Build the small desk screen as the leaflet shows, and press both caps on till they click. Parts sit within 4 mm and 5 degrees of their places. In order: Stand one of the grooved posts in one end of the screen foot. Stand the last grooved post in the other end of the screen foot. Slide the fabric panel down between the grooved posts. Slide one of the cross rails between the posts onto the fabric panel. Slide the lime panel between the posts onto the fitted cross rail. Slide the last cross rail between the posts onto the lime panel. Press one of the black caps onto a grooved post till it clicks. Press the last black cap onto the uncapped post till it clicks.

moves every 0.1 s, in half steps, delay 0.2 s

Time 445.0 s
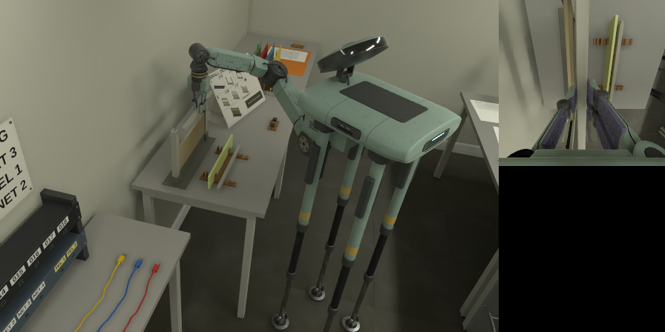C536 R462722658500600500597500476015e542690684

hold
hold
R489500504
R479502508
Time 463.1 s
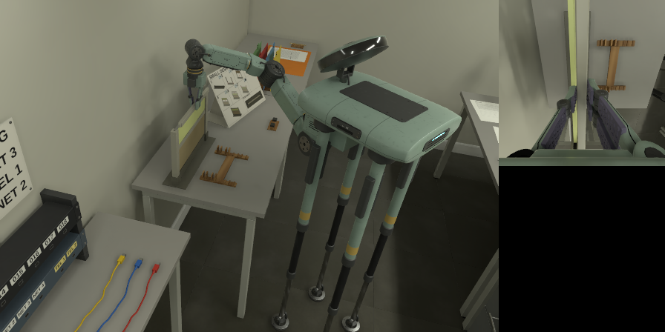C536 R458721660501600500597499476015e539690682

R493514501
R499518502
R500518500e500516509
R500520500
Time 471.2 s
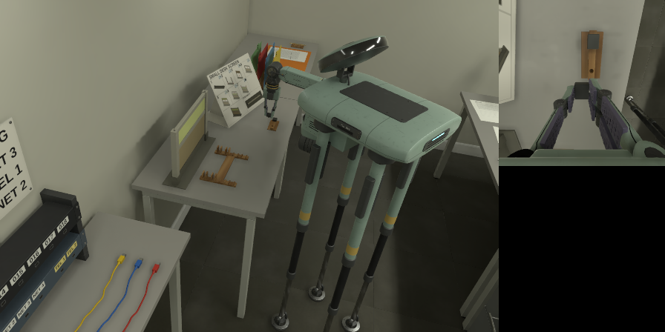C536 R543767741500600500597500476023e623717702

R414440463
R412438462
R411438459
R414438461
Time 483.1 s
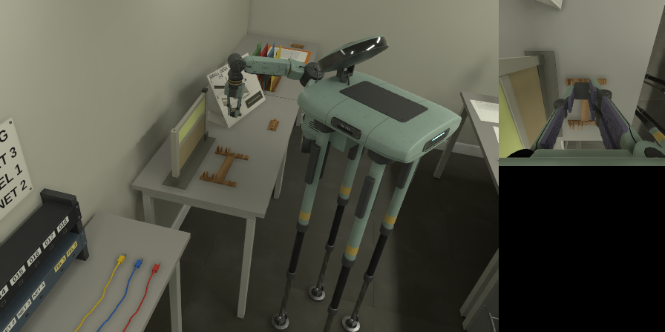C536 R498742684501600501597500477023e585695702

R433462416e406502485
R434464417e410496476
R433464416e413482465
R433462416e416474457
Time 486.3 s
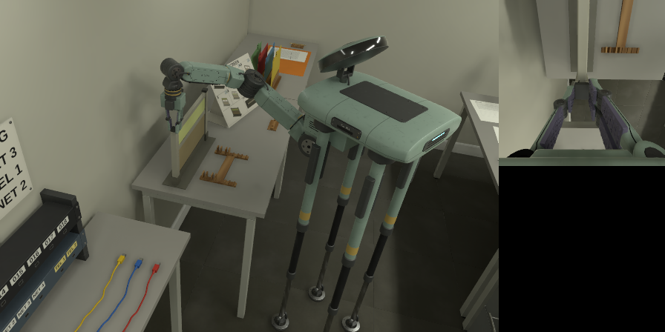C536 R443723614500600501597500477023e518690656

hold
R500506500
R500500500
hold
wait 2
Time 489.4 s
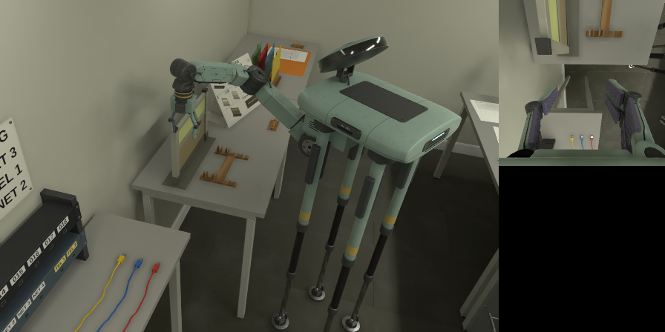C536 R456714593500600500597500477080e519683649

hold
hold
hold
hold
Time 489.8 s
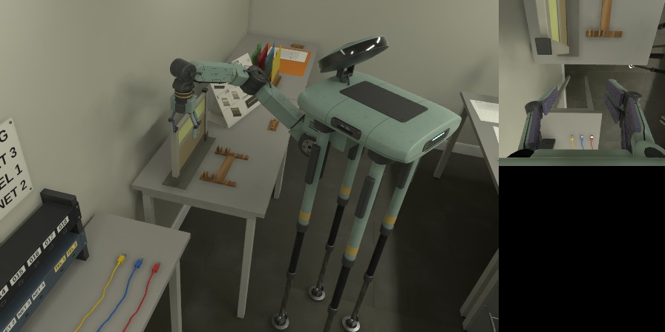C536 R456714593500600500597500477080e519683649

done
